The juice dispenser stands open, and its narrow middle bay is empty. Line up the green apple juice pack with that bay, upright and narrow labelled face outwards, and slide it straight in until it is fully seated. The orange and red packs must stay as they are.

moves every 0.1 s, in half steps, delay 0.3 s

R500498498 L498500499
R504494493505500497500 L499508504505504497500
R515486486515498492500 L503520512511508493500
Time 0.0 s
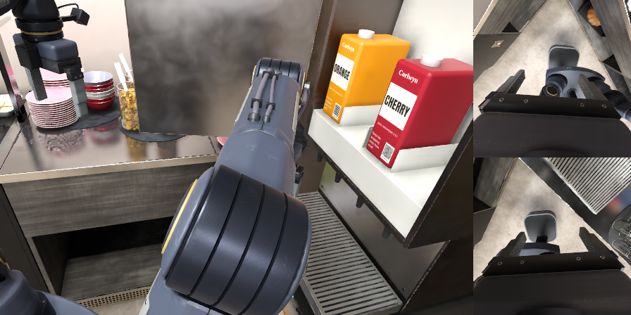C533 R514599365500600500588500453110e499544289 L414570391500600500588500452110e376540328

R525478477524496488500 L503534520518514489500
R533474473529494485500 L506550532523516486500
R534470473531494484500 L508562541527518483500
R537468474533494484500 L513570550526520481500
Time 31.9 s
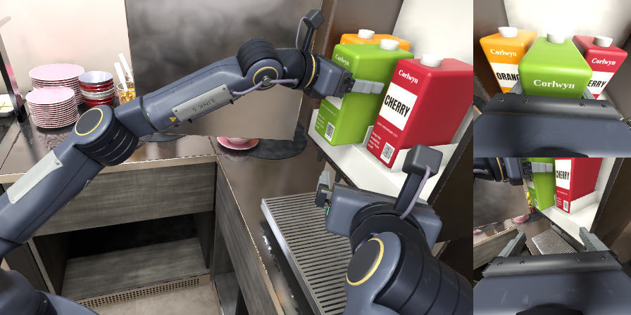C533 R549568339528529592596500471110e493574221 L564548399594515529530500404078e439576376

L493488498
L493486498
hold
L493488498
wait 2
L495494497500500498510
hold
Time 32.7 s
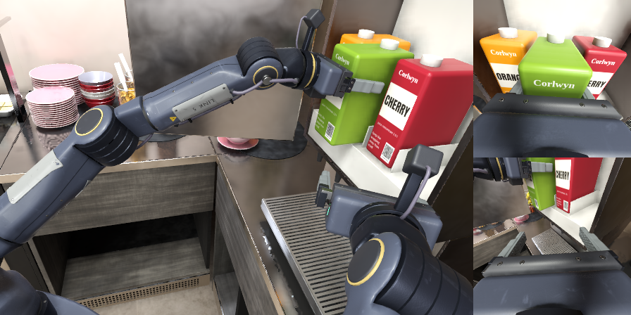C533 R549568339528529592596500471110e493574221 L564548399594515529530500404078e439576376

L495492497
hold
hold
hold
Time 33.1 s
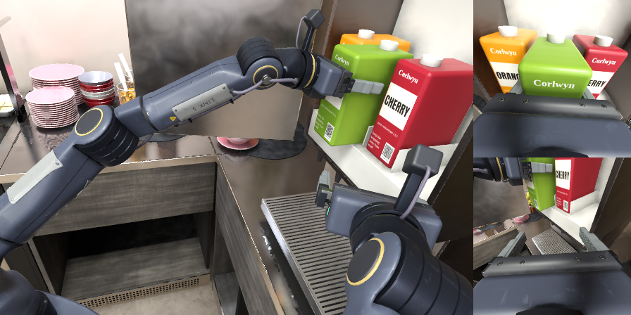C533 R549568339528529592596500471110e493574221 L564548399594516529530500405078e439576375

L489508499
L465504490
L438500482500500500504
L422500478
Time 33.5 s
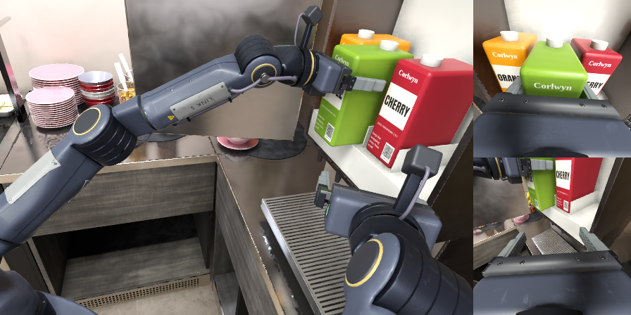C533 R549568339528529592596500471110e494574221 L563547399595514529530500404088e438575377

L422506476500500502460
L433518478500500502460
L455530484498502500460
L478536493
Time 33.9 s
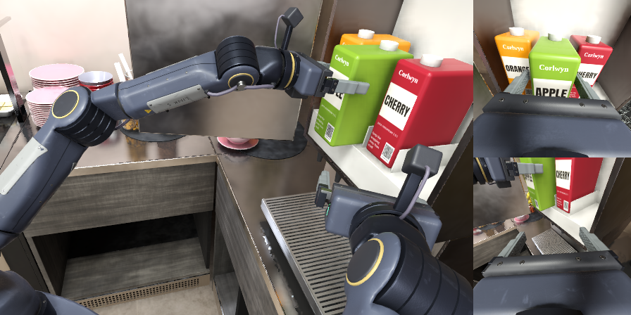C533 R549568339527529592596500471110e494574221 L550547395595514530530500405092e420568386

L493540498500500500466
L498542499
L498540499e497510513
L496540499
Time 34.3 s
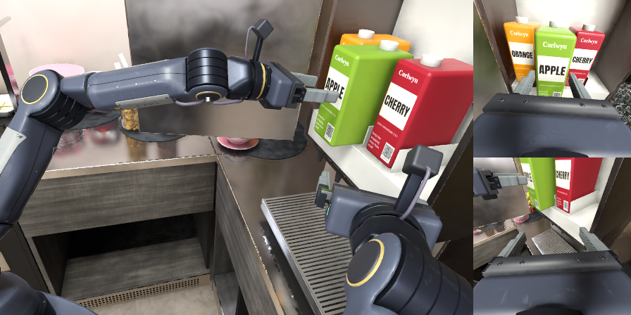C533 R549568339528529592596500471110e494574221 L542554393595514529529500404055e412566389

L502536501
L515528502500502500500
L527518508
L533506510
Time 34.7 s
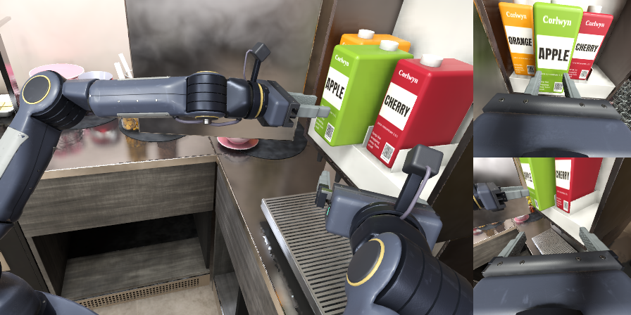C533 R549568339528529592596500471110e494574221 L543563393595514529529500404043e411568391

L540498511
L549498515
L553496516
L551496516
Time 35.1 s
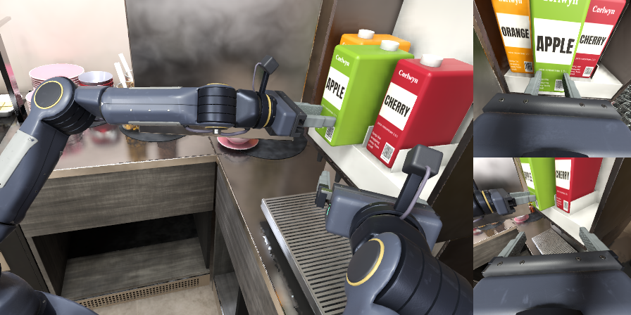C533 R549568339528529592596500471110e494574221 L549566395595514528529500404043e419571390

L545496514500500500500
L533496510
L520496505
L507496502
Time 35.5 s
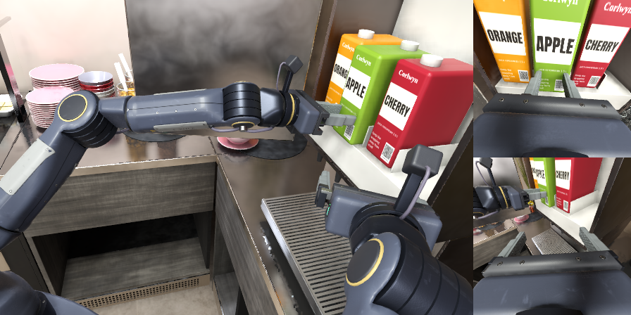C533 R549568339528529592596500471110e494574221 L561566398595515528529500404043e431577386

L500496502
hold
L498498500
hold
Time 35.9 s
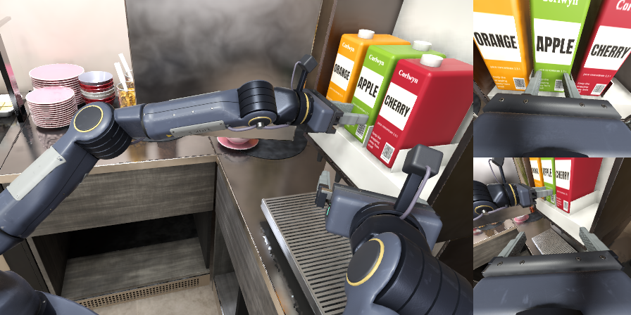C533 R549568339528529592596500471110e494574221 L565566399595515528529500404043e434579385

hold
L476496494500500500540
L451496485500500500540
L429492479500500500540e433466527
L415490474500500500540e422464526
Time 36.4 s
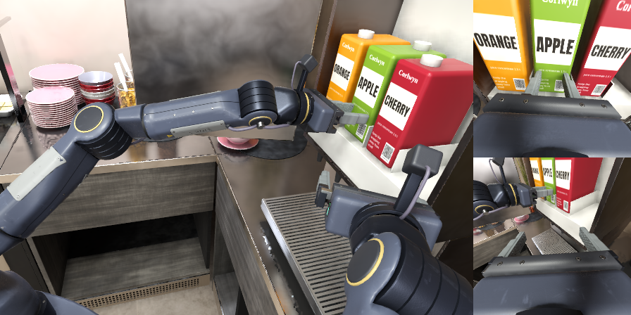C533 R549568339528529592596500471110e494574221 L564566399595515528528500404043e432578385

L415486474500500500540
L422486476500500500533
L437488481
L455490486
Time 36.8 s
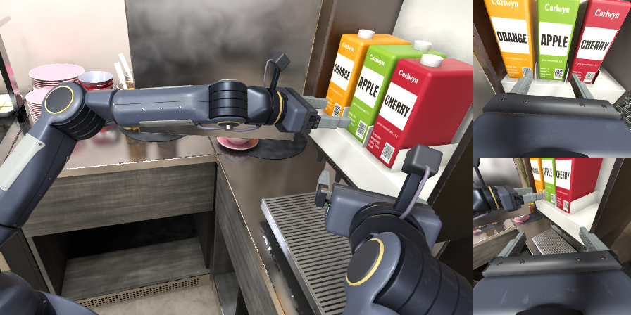C533 R549568339528529592596500471110e494574221 L548564394595514528529500404083e416570390

L475494492
hold
hold
hold
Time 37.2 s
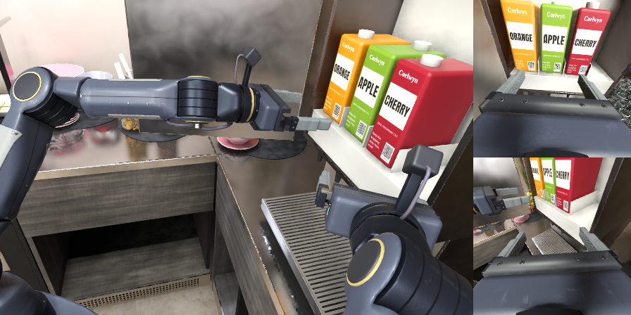C533 R549568339528529592596500471110e494574221 L538562391595514528529500404110e406565391

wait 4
L496500501
hold
hold
L498498499
hold
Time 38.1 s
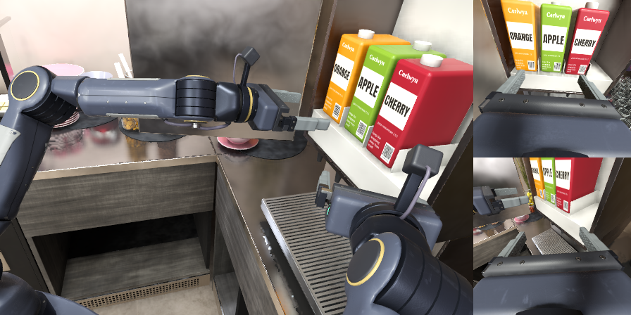C533 R549568339528529592596500471110e494574221 L538563391595514528529500404110e406565391

hold
hold
hold
hold
